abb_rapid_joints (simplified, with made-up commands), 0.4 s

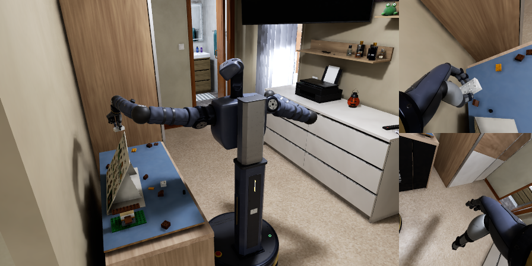R joints -21 66 29 133 77 -73 0, 387 -333 934, 0 0 -100, 86 50 0, 96, tips 15 -12 123, 21 106 124, 4 106 125, -13 107 122, -28 104 102. L joints 36 109 -39 90 102 -52 6, 430 639 1041, 0 0 -100, -96 -28 0, 25, tips 16 -25 124, 25 -65 125, 8 -65 125, -10 -42 56, -22 -42 51. Torso joints 650. Base. Camera -1270 712 1681, 86 -31 -40, -36 -93 -5
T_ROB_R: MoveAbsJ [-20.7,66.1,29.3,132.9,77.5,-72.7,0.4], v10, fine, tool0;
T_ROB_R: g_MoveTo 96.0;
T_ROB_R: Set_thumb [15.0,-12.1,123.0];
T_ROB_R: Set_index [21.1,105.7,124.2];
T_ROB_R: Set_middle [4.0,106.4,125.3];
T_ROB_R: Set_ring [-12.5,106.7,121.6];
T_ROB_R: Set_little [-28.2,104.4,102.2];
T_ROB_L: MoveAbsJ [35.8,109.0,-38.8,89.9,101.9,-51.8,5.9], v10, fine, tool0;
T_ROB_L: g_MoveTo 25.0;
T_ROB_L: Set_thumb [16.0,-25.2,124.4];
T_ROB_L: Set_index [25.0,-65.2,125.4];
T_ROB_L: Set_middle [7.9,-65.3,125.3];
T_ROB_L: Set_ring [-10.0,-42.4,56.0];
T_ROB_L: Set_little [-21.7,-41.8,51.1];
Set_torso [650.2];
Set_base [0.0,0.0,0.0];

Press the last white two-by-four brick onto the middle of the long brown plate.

T_ROB_R: MoveAbsJ [-20.5,66.3,29.0,133.0,77.4,-72.6,0.6], v200, fine, tool0;
T_ROB_R: Set_thumb [14.9,-12.0,123.1];
T_ROB_R: Set_index [21.1,105.6,124.2];
T_ROB_R: Set_middle [3.9,106.3,125.3];
T_ROB_R: Set_ring [-12.6,106.7,121.6];
T_ROB_L: MoveAbsJ [36.0,109.2,-39.0,89.7,102.1,-51.7,5.6], v300, fine, tool0;
T_ROB_L: g_MoveTo 10.4;
T_ROB_L: Set_thumb [20.8,-65.3,106.3];
T_ROB_L: Set_index [21.1,-45.1,117.6];
T_ROB_L: Set_middle [5.4,-44.9,115.9];
T_ROB_L: Set_ring [-10.4,-41.9,56.5];
T_ROB_L: Set_little [-21.2,-41.4,51.5];
Set_base [11.4,0.7,7.3];
